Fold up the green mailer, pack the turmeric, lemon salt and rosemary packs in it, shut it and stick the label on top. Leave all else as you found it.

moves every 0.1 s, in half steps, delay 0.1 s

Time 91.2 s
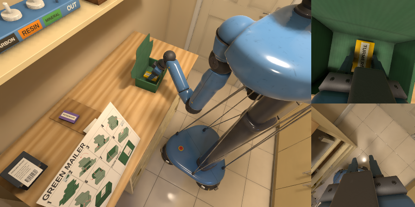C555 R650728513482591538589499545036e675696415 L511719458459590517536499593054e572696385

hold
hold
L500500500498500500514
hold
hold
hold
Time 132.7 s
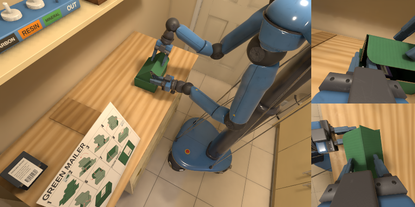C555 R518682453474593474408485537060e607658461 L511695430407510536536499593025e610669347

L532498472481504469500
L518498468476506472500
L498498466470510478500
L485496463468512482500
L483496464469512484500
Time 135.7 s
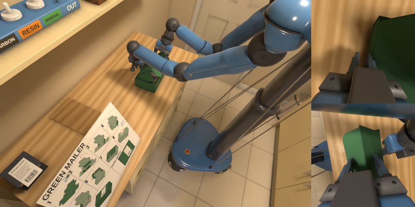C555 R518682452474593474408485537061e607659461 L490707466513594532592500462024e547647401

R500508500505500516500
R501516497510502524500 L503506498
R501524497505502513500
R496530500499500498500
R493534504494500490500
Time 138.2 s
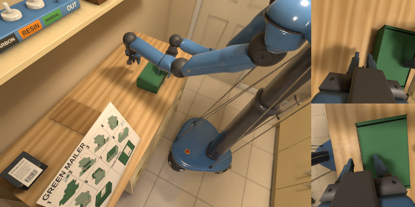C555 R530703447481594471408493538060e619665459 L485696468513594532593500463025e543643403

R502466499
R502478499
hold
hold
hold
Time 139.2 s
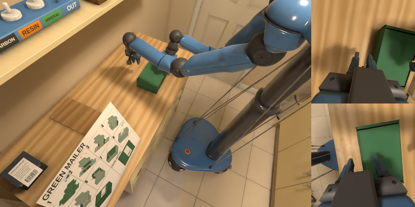C555 R530696447481594471408493538060e617663459 L485696468513594532593500463025e543642403

R502452499e498458501 L500452500e501460502
R500452500e498458501 L500452500e501460502
R500458500e498460501 L502458499e501460502
R500470500e503462501 L500470500e502462499
R500486500e504474500 L500486500e500474500
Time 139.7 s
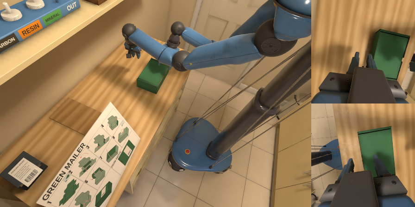C555 R530684447481594471408493538060e617652459 L485683468513594532593500463025e543631403

hold
hold
hold
hold
hold
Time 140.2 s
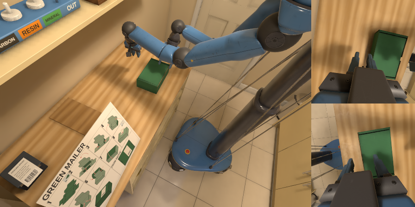C555 R530682447481594471408493538060e618649459 L485682468513594532593500463025e543628403

B500504500
B500511499
B500520498
B501528497
B501536497
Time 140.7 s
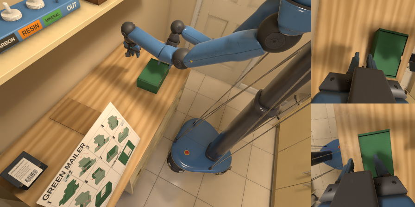C555 R528682445480594471408493538060e615649455 L484681465513594532593500462025e540628399

R496500493 B501542496
B501547496
B501551495
B501555495
B501558494
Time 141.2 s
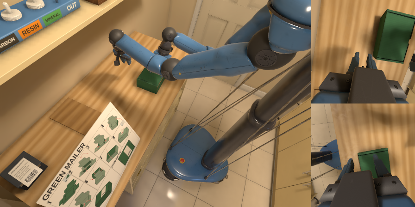C555 R515682426480594472409493540060e603649436 L471682447514594532592500461025e527628381

B501559494
B501559495
B501558495
B501555495
B501551495
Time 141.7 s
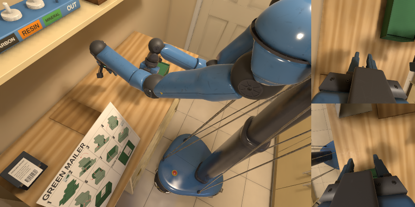C555 R500682403480594472409493542060e586649409 L456681425514594532591500459025e509628356

B501547496
B501542496
B501535496
B501527497
B500519498
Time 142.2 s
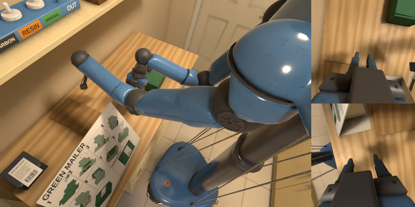C555 R485682383479594472410493543060e573649389 L442681406515594531591500458025e495628337

B500511499
hold
hold
hold
hold
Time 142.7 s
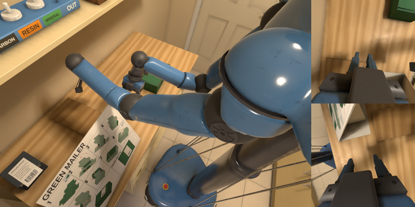C555 R481682378479594473410493544060e570649385 L438681401515594531590500457025e492628333

hold
hold
B500500500 E504499
E524495
E554489
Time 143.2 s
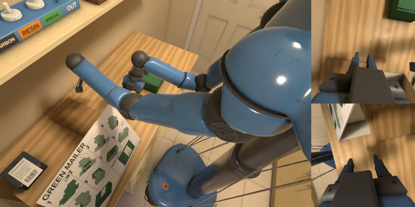C555 R481682378479594473410493544060e570649385 L438682401515594531590500457025e492628333

E582484
E594482
E583484
E554489
hold
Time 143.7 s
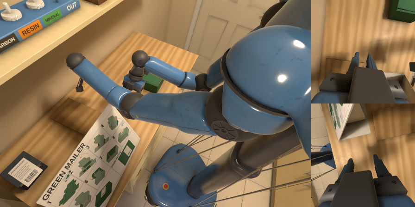C555 R482682379479594472410493544060e570649385 L438681402515594531590500457025e492628333

hold
hold
hold
hold
hold
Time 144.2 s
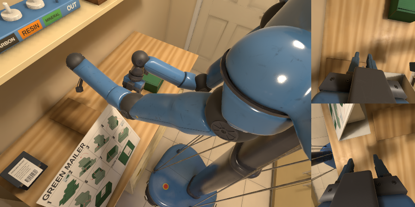C555 R481682379479594472410493544060e570649385 L438681401515594531590500457025e492628333

L492500483500500502540
L484502464498500504540
L473504441497500506540
L463504422497500508540
L457506408495500511540
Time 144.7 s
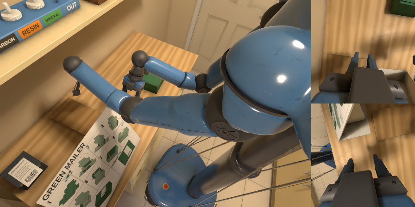C555 R481682379479594472410493544060e570649385 L434682394512595530590502457035e492630329

L454508403495498511529
L454508401495498511500
L454508399495500511500
L452506399495500513500
L452506401495500513500
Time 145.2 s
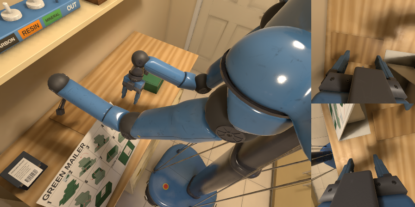C555 R481682379479594472410493544060e570649385 L422684367503596526590509457078e492636317

L452506401495498511500
L452506401495498511500
L452506399493500511500
L454506399493500513500
L452506401495498513500
